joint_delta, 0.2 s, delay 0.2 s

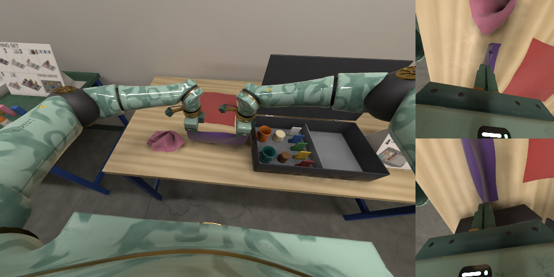R joints 95 20 -116 86 -112 74 -42, 501 -99 112, 6 -1 -100, 100 -3 6, 2. L joints 80 23 -94 85 -134 93 125, 505 96 113, 6 0 -100, 100 -2 6, 2. Torso joints 380. Base. Head 5 55. Camera 124 6 605, 57 5 -82, 9 -100 0

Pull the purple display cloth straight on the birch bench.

R481514483567434468594498 L468521486564449479566498 B500500500 E500500
